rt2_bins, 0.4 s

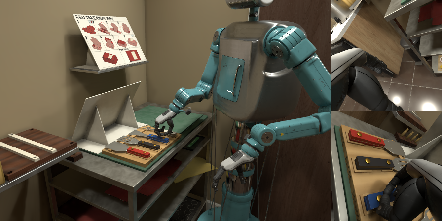R 420 -57 923, 0 0 -100, 100 -8 0, 0, tips 18 38 106, 19 52 108, 6 43 74. L 270 330 885, 0 0 -100, -100 0 0, 96, tips 15 12 123, 21 -106 124, 4 -106 125. Base. Camera 699 999 1432, -25 -91 -32, -96 26 0

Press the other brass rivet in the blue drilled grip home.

0 126 128 119 128 128 128 255 128 129 127 128 127 127 128 128 128 128 128 128 128 128 128 0 128 128 128 128 128 128 128 128 128 128 128 128
